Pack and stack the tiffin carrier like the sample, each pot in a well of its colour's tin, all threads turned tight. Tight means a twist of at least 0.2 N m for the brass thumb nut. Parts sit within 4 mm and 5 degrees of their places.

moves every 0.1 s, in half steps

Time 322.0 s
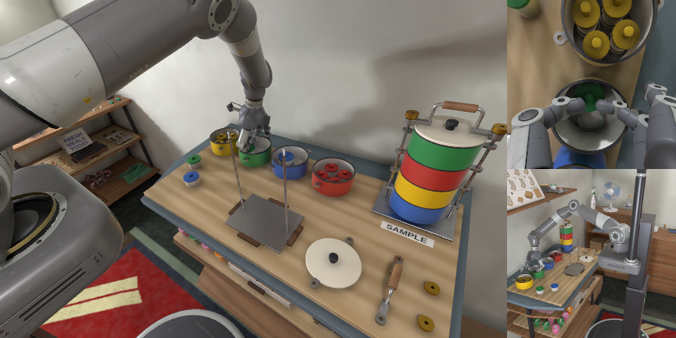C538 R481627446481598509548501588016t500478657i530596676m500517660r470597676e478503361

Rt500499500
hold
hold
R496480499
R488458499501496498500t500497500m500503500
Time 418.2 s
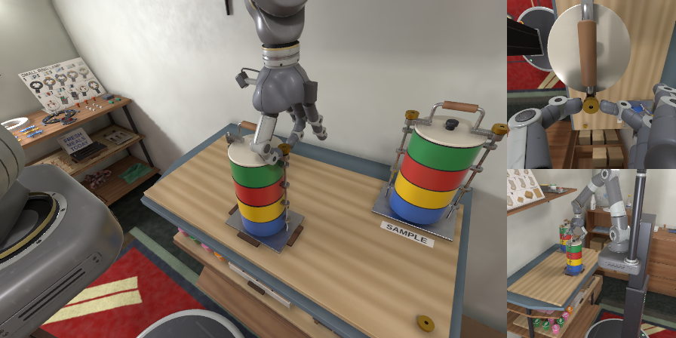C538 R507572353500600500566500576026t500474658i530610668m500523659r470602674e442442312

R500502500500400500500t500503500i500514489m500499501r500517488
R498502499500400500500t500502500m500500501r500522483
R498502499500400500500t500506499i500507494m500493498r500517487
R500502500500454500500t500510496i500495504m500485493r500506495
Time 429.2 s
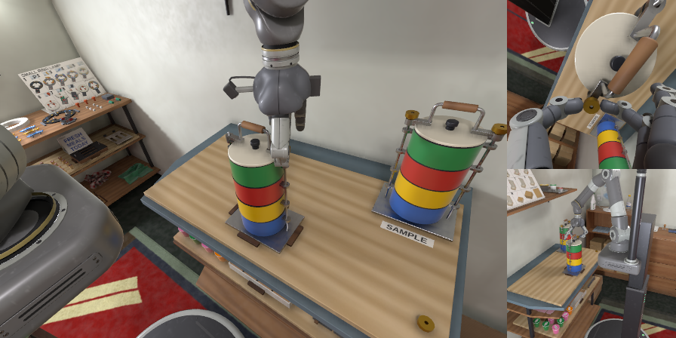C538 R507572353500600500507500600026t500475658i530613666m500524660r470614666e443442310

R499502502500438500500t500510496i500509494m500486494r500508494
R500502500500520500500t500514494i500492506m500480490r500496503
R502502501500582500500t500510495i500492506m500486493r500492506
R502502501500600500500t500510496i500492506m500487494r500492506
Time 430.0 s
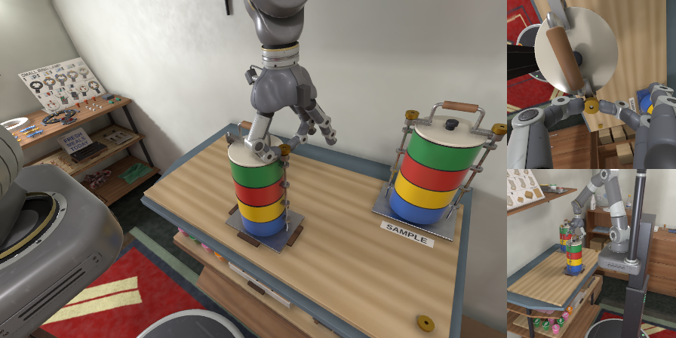C538 R507572353500600500583500555019t500478658i530605672m500520659r470606671e442442313

R502504499500600500500t500504498m500494498
R502504499500574500500t500502499i500499500m500497499r500499500
Rt500501500i500505497m500499500r500504497
R501502498500478500500t500499500m500502500r500505497
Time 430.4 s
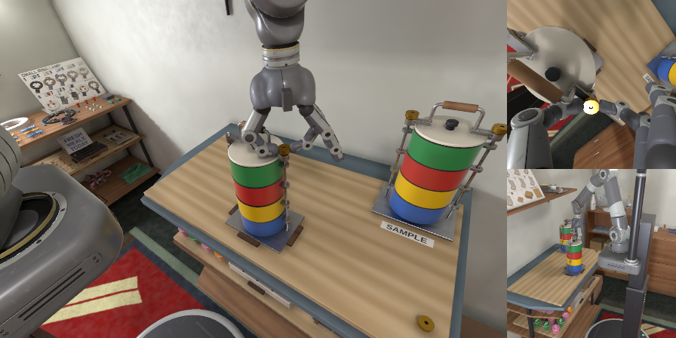C538 R507572353500600500600500509021t500476658i530602673m500521659r470603672e441442315

R501504498500432500500t500498500m500503500
R500504500499406502500t500498500
R500502500499398502500i500501500
R500502500500398500500
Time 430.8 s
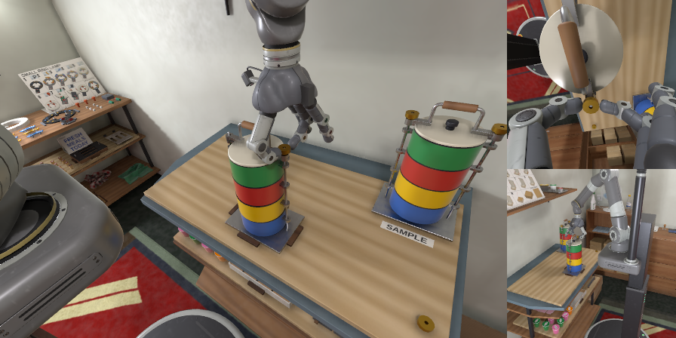C538 R507572353500600500570500572026t500474658i530605671m500523659r470606671e442442313

R498502499500400500500
R498502501500400500500t500504500i500520486m500497501r500519486
R499504502500400500500t500503499i500519486m500498500r500518487e505500481
R500504500500404500500t500507497i500511492m500492497r500510492
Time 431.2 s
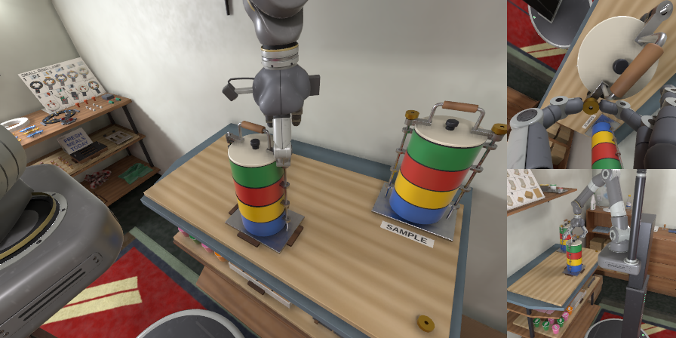C538 R507572353500600500499500600023t500475658i530621660m500522660r470621660e443442310

R500502500500470500500t500511495i500495504m500486493r500498502
R499502502500552500500i500492506m500485492r500492506
R501500502500594500500t500510496i500492506m500486493r500492506
R502500501500602500500t500509496i500492505m500488494r500492506
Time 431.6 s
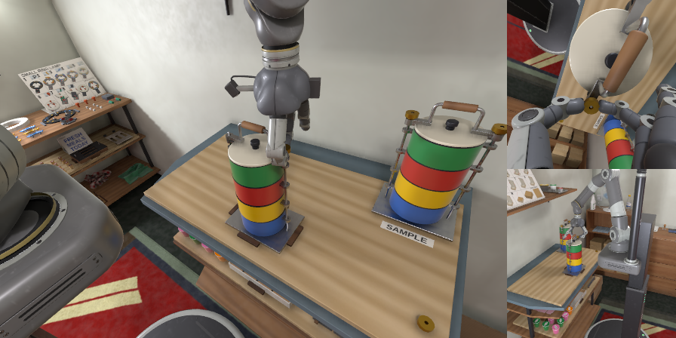C538 R507572353500600500527500596019t500477657i530614666m500520659r470612667e443442311

R502502501500602500500t500508497i500492505m500490496r500497502
R502502501500600500500t500506497i500492505m500492496
R502500499500600500500t500505498i500492505m500493498r500501499
R502502499500600500500i500492505m500494498r500502499
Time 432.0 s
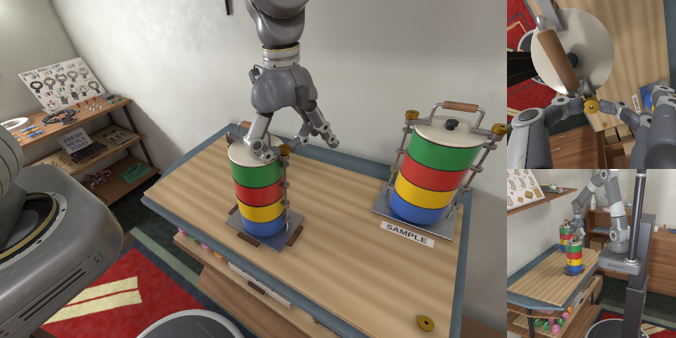C538 R507572353500600500587500548020t500477658i530605671m500520659r470605672e442442313

R501502498500594500500t500503498i500495503m500496498r500502499
R501502498500556500500t500501499i500501499m500498499r500502499
R501502502500510500500t500500499i500505497m500500499r500501500
R501502504500460500500t500499500m500502500
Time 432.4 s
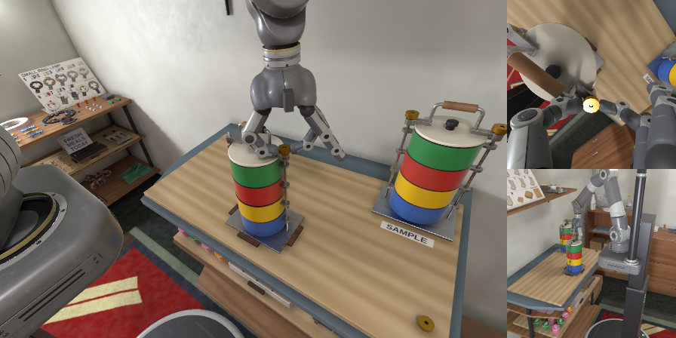C538 R507572352500600500600500508022t500476658i530602673m500521660r470606671e441442315

R499504504500418500500t500498500m500503500
R499504502500400500500m500502500r500499501
R500502500500398500500r500498502
R500502500500400500500t500499499
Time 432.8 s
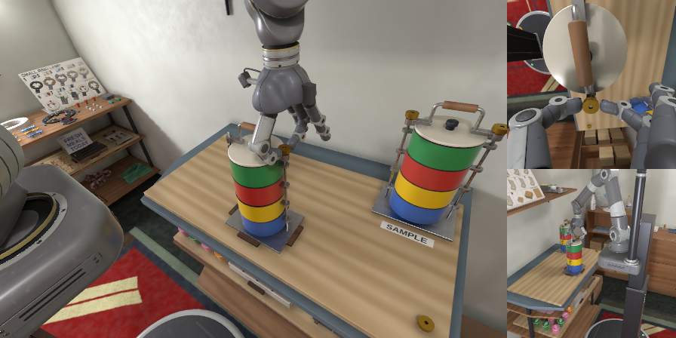C538 R507572353500600500564500577026t500474658i530605671m500524659r470605672e442442313

R498502499500400500500r500501500
R498502499500400500500t500502500i500519486r500521484
R498502499500400500500t500506498i500516489m500493497r500519485e507500481
R500504500499426502500t500511496i500507495m500485493r500511492
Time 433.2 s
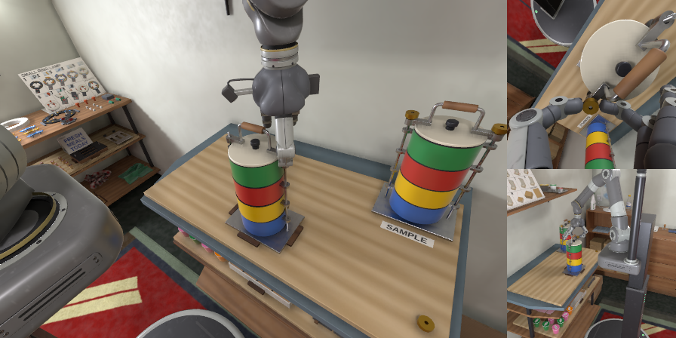C538 R507572353500600500494500600022t500476657i530620661m500521658r470619662e443442310

R502502501500504500500t500514493i500492505m500479489r500497502
R501502502500574500500t500510496i500492506m500485493r500492506
R502502501500598500500i500492505m500486494r500492506
R502500501500602500500t500509497i500492505m500488496r500492505
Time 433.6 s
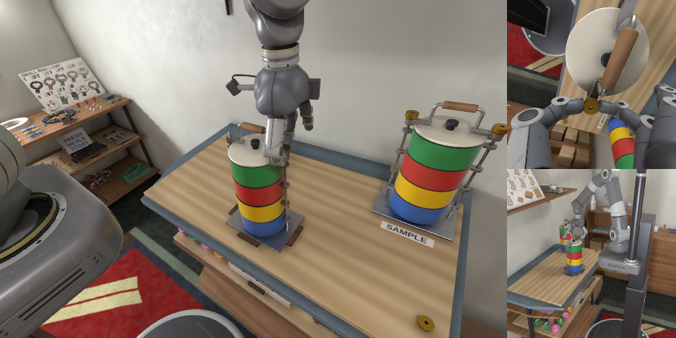C538 R507572353500600500534500594019t500477657i530612667m500519658r470613666e443442311

R502502499500602500500t500508497i500492505m500490496r500492505
R502502499500602500500t500507497i500492505m500491496r500492505
R502502499500602500500t500505498i500492505m500493497r500492505
R502504499500600500500t500504498i500492504m500494498r500492505
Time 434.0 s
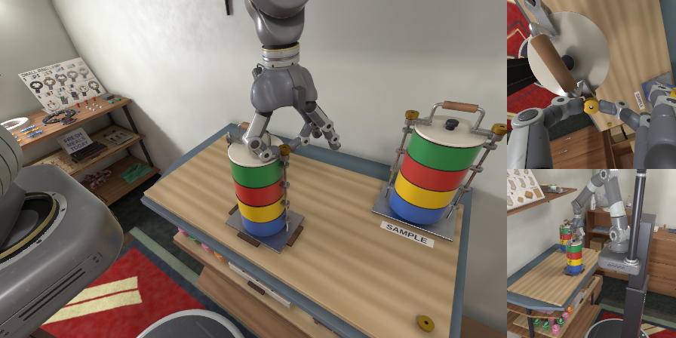C538 R507572353500600500595500532020t500477657i530601674m500520659r470603673e442442314

R501504498500580500500t500503498m500495498
R501502498500540500500i500496502m500496498
Ri500497501r500499500
hold
Rm500495498
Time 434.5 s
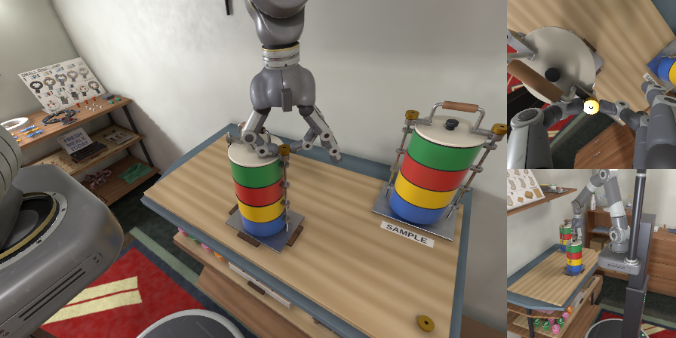C538 R507572353500600500600500505021t500477657i530594676m500521659r470599675e441442315

Rt500502499i500501500m500497499
Rt500501500m500499500
R501504498500480500500t500499500m500501500r500500501
R501504498500438500500t500497500m500503500
R501502498499408502500
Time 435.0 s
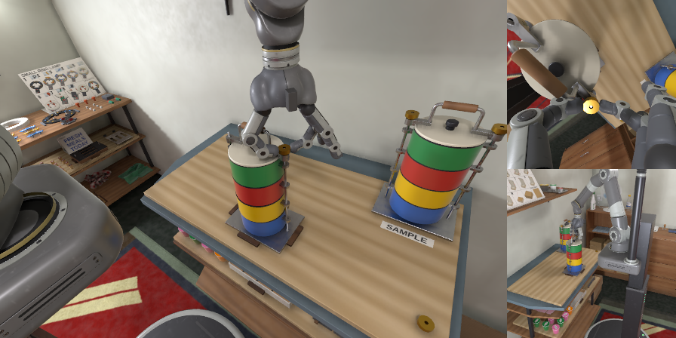C538 R507572353501600500596499527024t500475658i530596676m500522659r470600675e441442314

R500502500499400502500r500499500
R499502502500400500500
R498502501500400500500t500499500i500507496r500506496
R498502501500400500500t500503501i500529481m500499501r500527481
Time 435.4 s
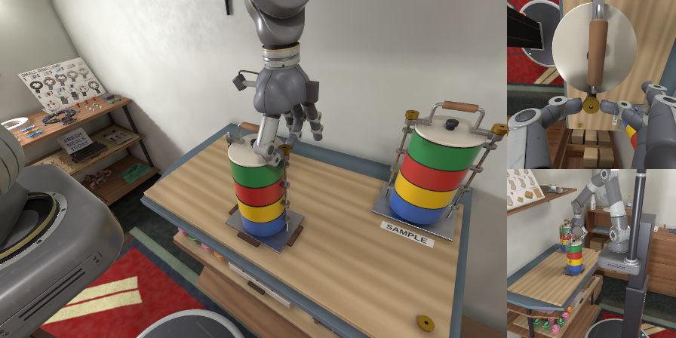C538 R507572353500600500550500587027t500474657i530596676m500524659r470599675e442442312

R500502500500400500500t500502500m500499500r500525483
R500502500500400500500t500506498i500516489m500492497r500514490e505500481
R499502502500454500500t500511495i500499500m500485493r500498501
R500502500500538500500t500513493i500493506m500481490r500493506
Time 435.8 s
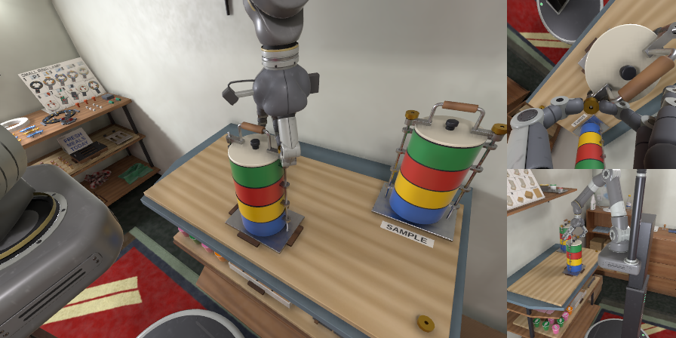C538 R507572353500600500491500600020t500477657i530620661m500520658r470619662e444442309

R502502501500588500500t500510495i500492506m500485492r500494505
R502502501500602500500t500510496i500492506m500485494r500496503
R502502501500602500500t500509497i500492505m500488495r500496503
R502502501500600500500t500508497m500489496r500496503
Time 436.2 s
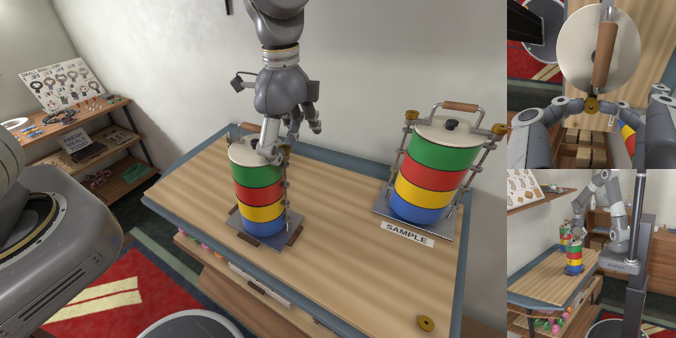C538 R507572353500600500551500586019t500478657i530608670m500520658r470612667e443442312

R502502499500600500500t500506497i500502499m500491496r500497502
R502502499500600500500t500505498m500493497
R501504498500598500500t500504498m500495498
R501504498500566500500t500502499i500501500m500498499r500501500
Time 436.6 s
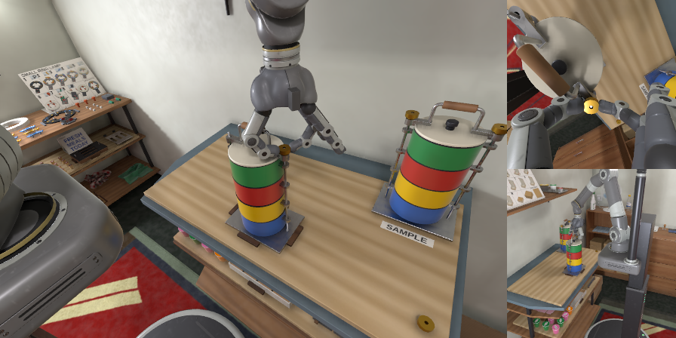C538 R507572353500600500597500525020t500477657i530606671m500520659r470608670e441442315

R501502498500520500500t500499500i500497502m500499500r500501499
R501502498500468500500t500498500i500497502m500501500
R501504498500424500500t500497500i500497502m500503500
R500504500500404500500i500499501
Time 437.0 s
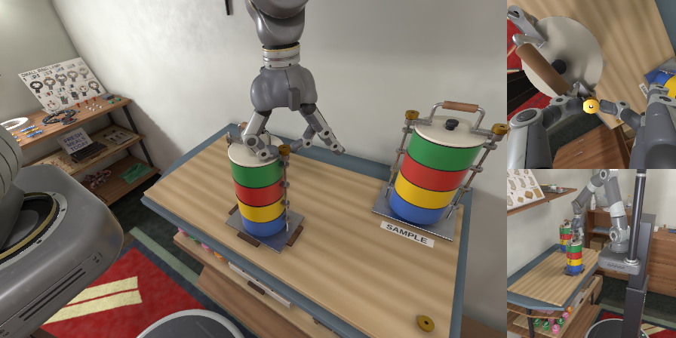C538 R507572353500600500594500534024t500475658i530604673m500522659r470605672e441442314

R499502502500400500500t500498500i500502499r500506496
R499502502500398500500i500503498
R498502501499398502500i500507496r500507495
R498502499499400502500t500504500i500520485m500496501r500518486
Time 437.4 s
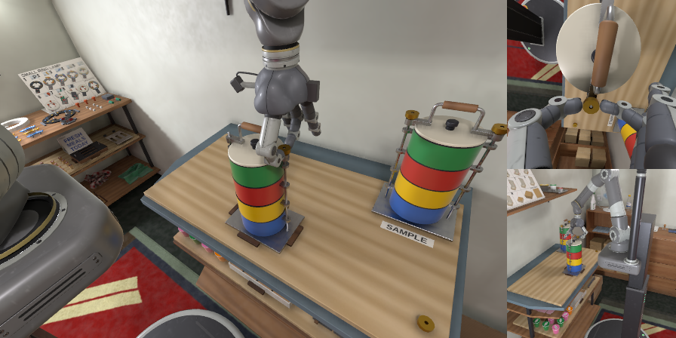C538 R507572353500600500542500591027t500473657i530606671m500524659r470608671e443442312

R500502500500400500500t500504499i500517486m500497499r500516487e505498481
R500502500500414500500t500503501i500514489m500498501r500515488
R500502500500486500500t500503499i500504496m500496498r500506495
R499504502500564500500t500507497i500495504m500489495r500497503
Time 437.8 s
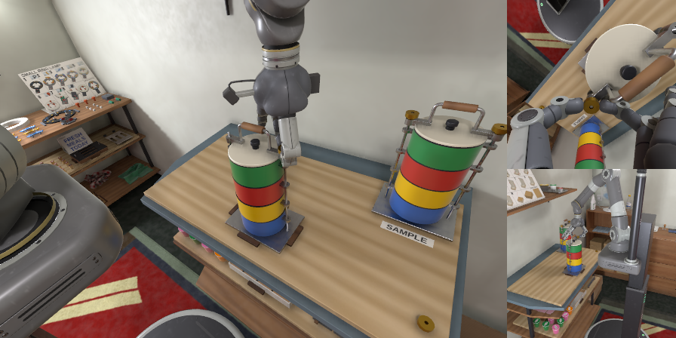C538 R507572353500600500494500600022t500476658i530623658m500522660r470624658e444442309

R500504500500598500500t500510495i500492506m500483491r500492507
R502502501500602500500t500508495i500492506m500486493r500492507
R502502501500602500500t500509496i500492506m500487494r500492506
R501500498500602500500t500507497i500492505m500489495r500492506
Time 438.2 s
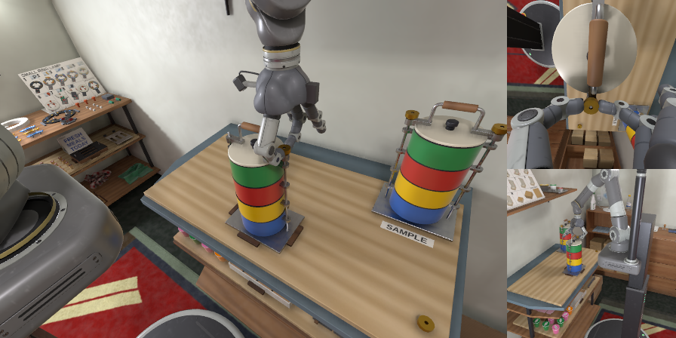C538 R507573353500600500566500576019t500477657i530615665m500519658r470616665e443442312

R501500498500600500500t500506498i500492505m500491497r500493505
R501502498500600500500t500505498i500492505m500492497r500493505
R501502498500588500500t500503499i500496502m500495498r500497502
R501502498500548500500t500501499i500502499m500498499r500502498
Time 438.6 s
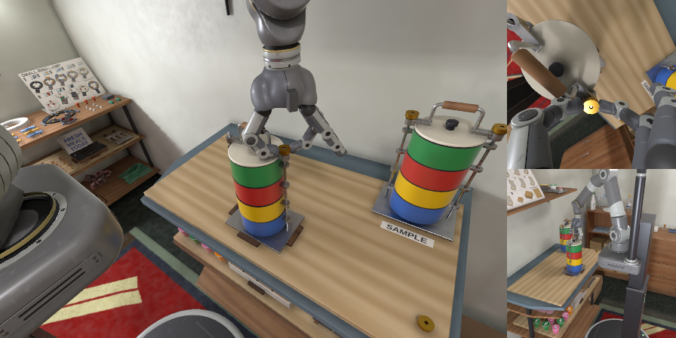C538 R507572353500600500599500511020t500477657i530606670m500520659r470608670e441442315

R500502500500498500500t500499500i500505497m500501500r500504497
R500502500500448500500t500498500m500502500
R500502500500414500500t500497500m500502500
R500502500500400500500
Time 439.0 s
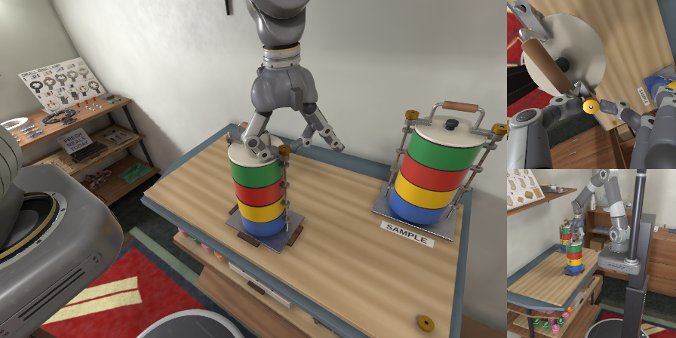C538 R507572353500600500591500541025t500474658i530610668m500522660r470608670e442442314

R499504502500398500500m500501499
R499504502500400500500r500504497
R498502499500400500500t500502501i500512492m500500501r500512490
R498502499500400500500t500502500i500514490m500499500r500516487
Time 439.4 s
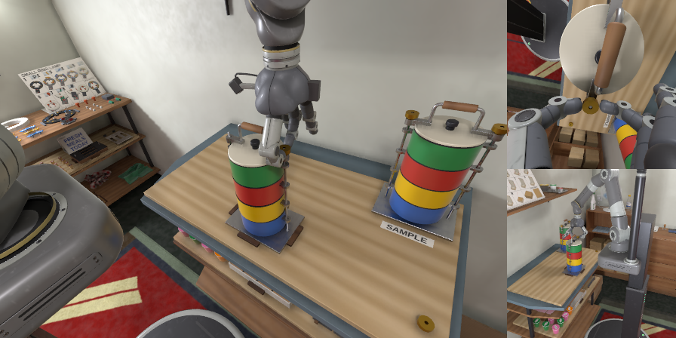C538 R507573353500600500535500594027t500473658i530613666m500523659r470610669e443442312

R500502500500400500500t500507498i500507495m500492497r500512490e505500481
R499502502500438500500t500511495i500498501m500484492r500505496
R502502501500520500500t500513493i500493506m500481490r500497502
R502502501500582500500t500510495i500492506m500485493r500495504
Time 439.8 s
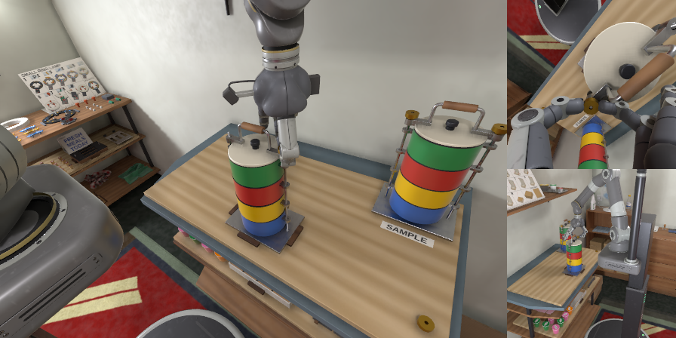C538 R507573353500600500493500600020t500477657i530619662m500520658r470617664e444442310

R502500501500602500500t500510496i500492506m500486494r500495504
R502500501500602500500t500509497i500492506m500488495r500497502
R502502501500600500500t500508497m500489496r500497502
R502502499500600500500t500506497m500492497
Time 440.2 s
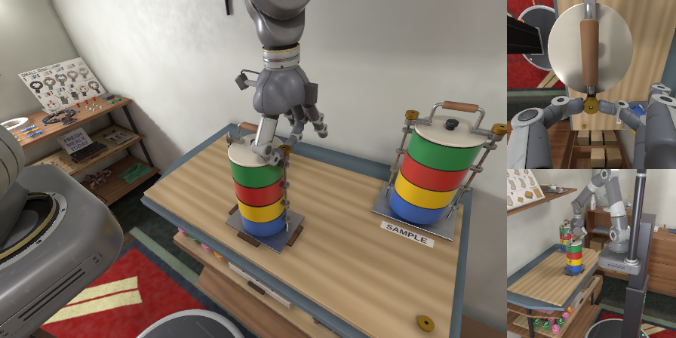C538 R507573353500600500571500570019t500477657i530608671m500520659r470609669e443442313

R501502498500602500500t500505498i500500499m500494498r500497501
R501502498500600500500t500504498i500499500m500495498r500498501
R501502498500572500500t500503498m500496498r500497502
R500502500500532500500t500503498i500494503r500494503
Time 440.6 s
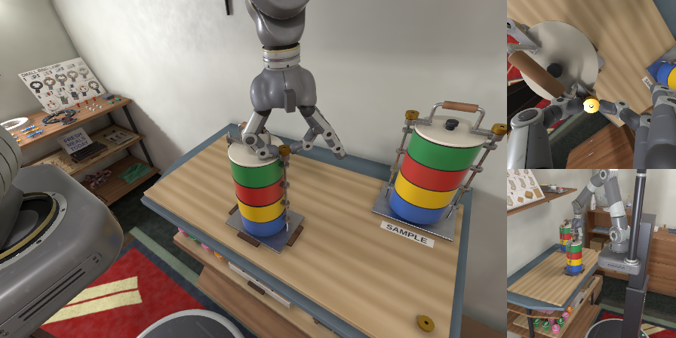C538 R507572352500600500600500508021t500476658i530607670m500521659r470607671e441442315

Ri500493504m500496498r500495503
Ri500493504r500498501
R500502500500500500500t500505498i500494503m500495498r500497501
Rr500498501
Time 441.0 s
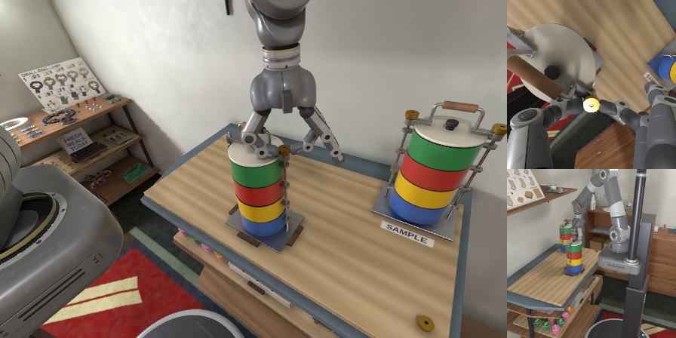C538 R507572352500600500600500504021t500476658i530599675m500521659r470600674e441442315

Rr500498501
Ri500497501r500497501
Rt500504498r500498501
Rt500502499i500499500m500497499
Rt500501500i500502499m500499500r500502499
Rt500499500m500501500
Rt500497500m500503500
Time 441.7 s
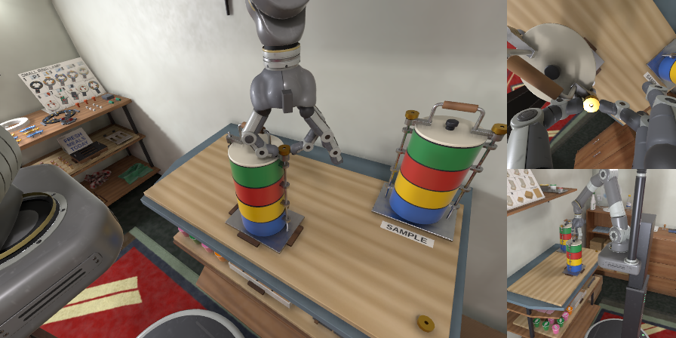C538 R507572352500600500600500505022t500476658i530597675m500521660r470599675e441442315

Rt500496500i500501500m500504500
Rt500494500i500507497m500506500r500506497
Ri500515491r500515491
Rt500497500i500516490r500516490
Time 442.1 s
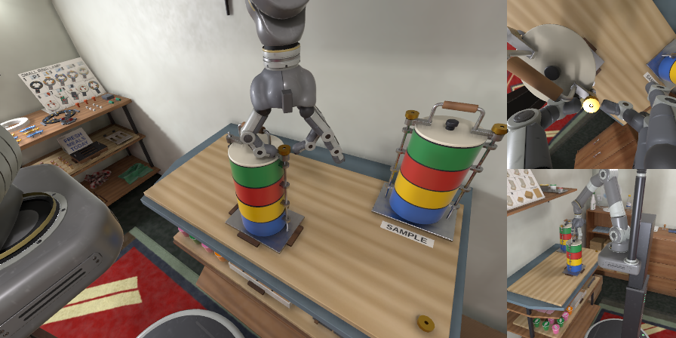C538 R507572352500600500600500505033t500471658i530603672m500527660r470605672e441442315

Ri500516489r500514490
Ri500513490r500512491
Ri500510492r500509493
Rr500506495
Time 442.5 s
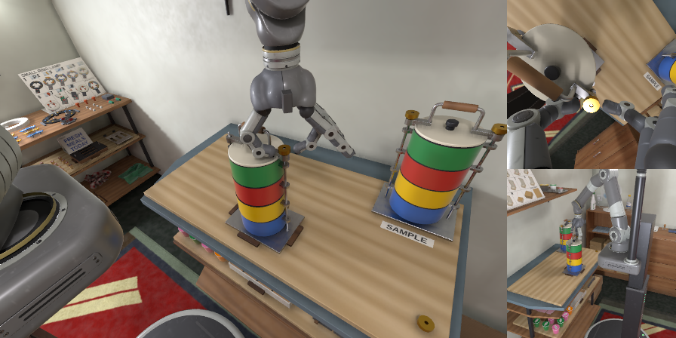C538 R507572352500600500600500505035t500469658i530621660m500528660r470622659e441442315

Ri500504497
Rr500501499
hold
R502492499
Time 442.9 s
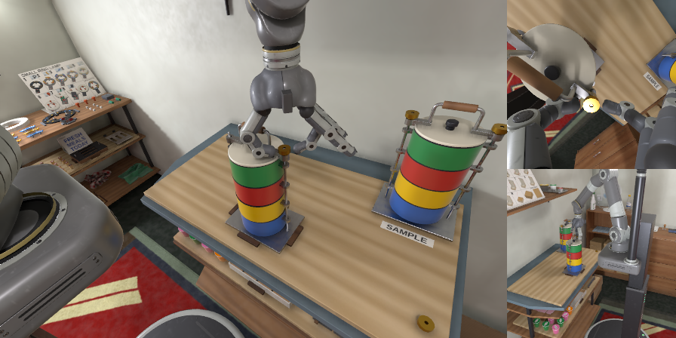C538 R507572352500600500600500505035t500469658i530625657m500528660r470623659e441442315

R505472497500498500500r500502498
R519466476
R545482442500498500500
R566506421500496500500
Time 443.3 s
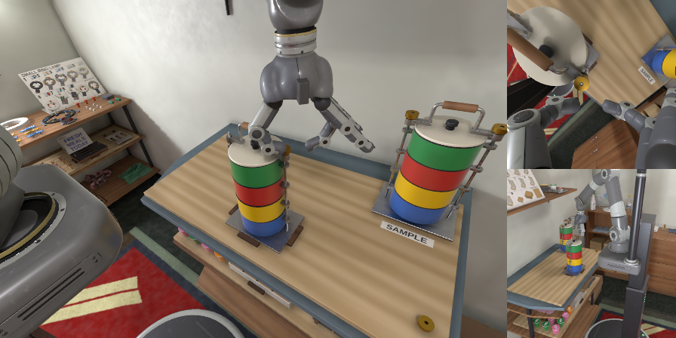C538 R512566346501600500600499506035t500469658i530625657m500528660r470623659e440441312

R572526418r500503497
R569544424500498500500
R564562433500498500500
R565574439
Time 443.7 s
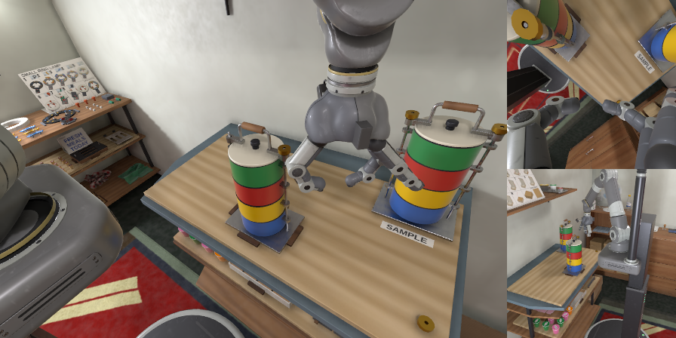C538 R529577327499600500600501508036t500469658i530625657m500528660r470622659e453446310

R564580443
R563582447
R562584449
R562586449
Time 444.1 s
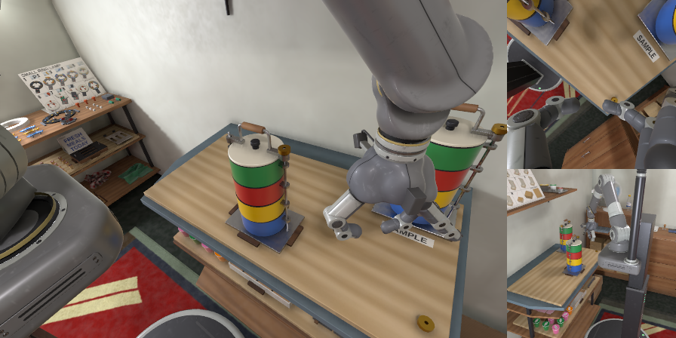C538 R541593316499600500600501508036t500469658i530625657m500528660r470622659e471458308

R562586449501498498500
R561584451
R561586453
R561586453
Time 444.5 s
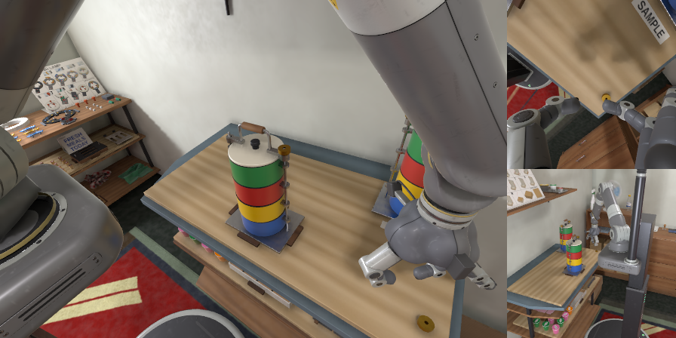C538 R557614303499600500600501509035t500469658i530625657m500528660r470622659e487474303

R559584452
R551574458
R539558471
R525536484
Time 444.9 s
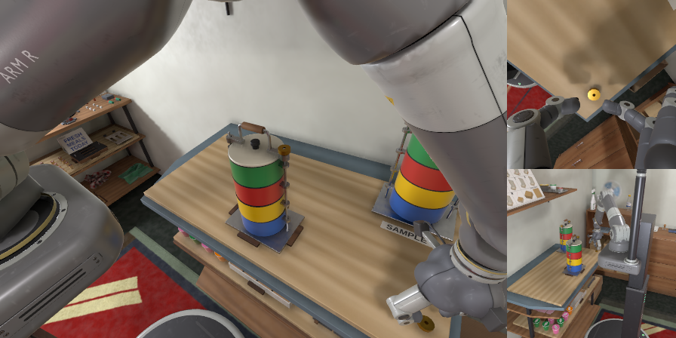C538 R566628294499600500600501509035t500469658i530625657m500528660r470622659e497490298

hold
R502502501499498498500
hold
hold
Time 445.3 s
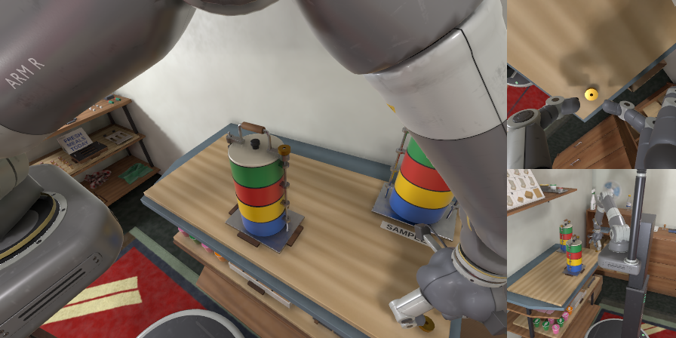C538 R567630294500600500599500510035t500469658i530625657m500528660r470622659e498492298

R500524500
R500544500t500505500m500496501r500502498
R500550500t500508500m500493501e511526491
R502540501t500502499i500499501m500497499r500501499
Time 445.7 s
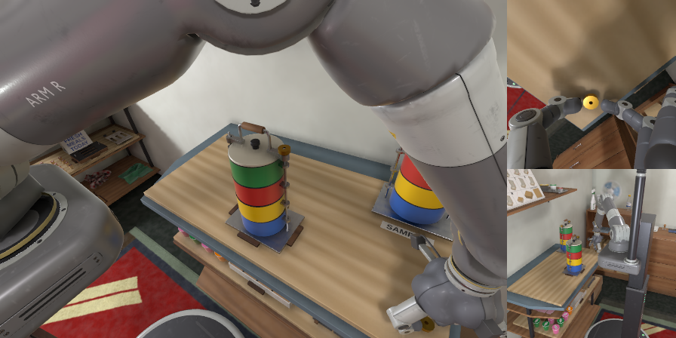C538 R568638294499600500599501510027t500474658i530625657m500524660r470621660e500497297

R498524499t500501500i500500499m500497500r500503497
R500508500t500498500m500495500
Rt500497501i500501499m500496501
Rm500495500
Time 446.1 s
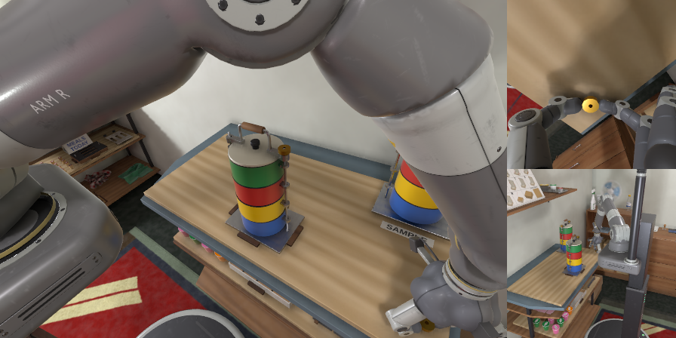C538 R568639294500600500599500510025t500473658i530621660m500521660r470621660e501499296

Rt500501499i500503497m500499499
Rt500504499i500500499m500497498r500501499
Rt500505499i500494505m500496498r500496504
Ri500493506r500492506
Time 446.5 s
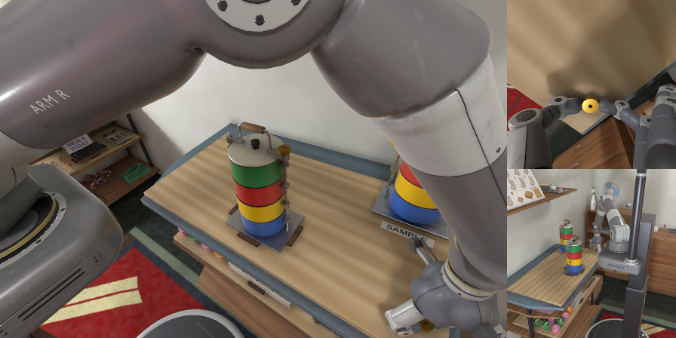C538 R568639294500600500599500510023t500474657i530618663m500520659r470619662e501499296

Ri500493505r500492506
Ri500495504m500495498r500492506
Ri500496503r500492505
Rt500504499i500494504
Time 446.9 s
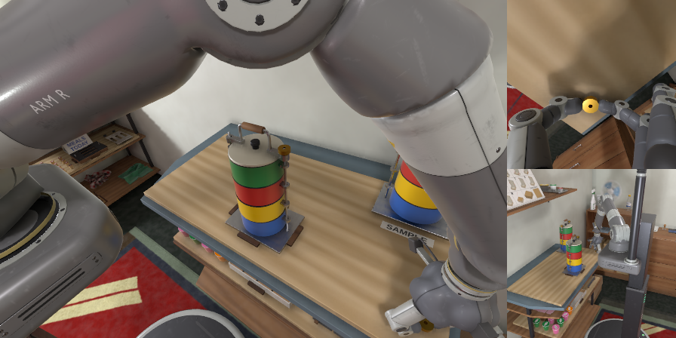C538 R568639294500600500599500510023t500474657i530610669m500520659r470608670e501499296

Rt500505499i500498501m500493498r500498501
R499496502t500509497i500501499m500488495r500498501
R495486505t500512495i500501499m500483492r500496502
R481468516500496500500t500510495i500496502m500485492r500495503
